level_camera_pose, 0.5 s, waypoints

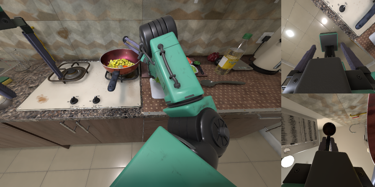R -77 199 570, -84 -44 33, -51 84 -18, 12. L -238 140 161, 0 100 0, 68 0 73, 80. Camera 450, 0 75 66, 100 0 0
R481550392416456533449584482012 L441535290500600500568500573080

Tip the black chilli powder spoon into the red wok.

R480550393416457533449584482008
